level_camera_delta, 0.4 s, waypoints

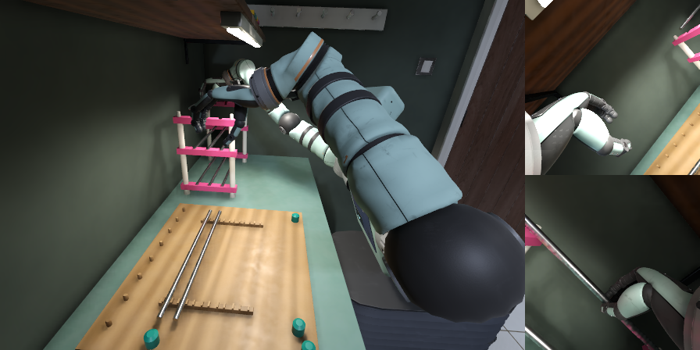R -234 160 1072, -41 91 0, -91 -40 4, 8, tips 12 31 105, 17 52 106, 3 52 106. L -85 126 443, -41 90 10, 88 43 -22, 40, tips 13 -11 105, 17 -64 105, 4 -65 106. Base. Camera 512, 2 42 91, 100 -4 0

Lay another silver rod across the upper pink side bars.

R500503498500500500492t500507498i500496499m500497498 L500500500500500500501t500500500i500499501m500500500 B500500500
